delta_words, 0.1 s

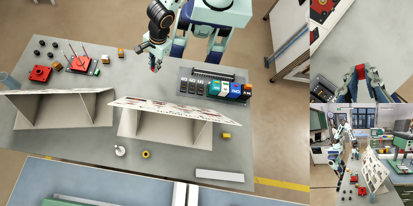R 34 673 458, -2 100 0, -74 -1 68, 15. Base. Camera 778, 5 92 39, 100 -5 0

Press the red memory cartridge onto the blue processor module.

R right 49 up 18 near 9 cw 7 close 15 B500500500
